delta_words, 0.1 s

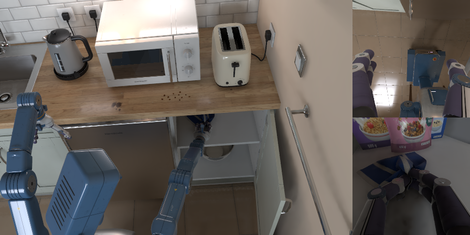R 46 1528 1218, 24 29 93, 97 0 -25, 0, tips 0 -10 146, 12 5 147, -12 4 147. L -636 1130 871, 0 100 0, 100 0 3, 126, tips 0 75 145, 12 -74 147, -12 -74 147. Camera 2070, -6 76 64, 100 8 0

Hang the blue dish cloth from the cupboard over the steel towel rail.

R left 2 down 10 near 7 tipnear 2t500506500i500495500m500496500 L right 0 tipaway 0
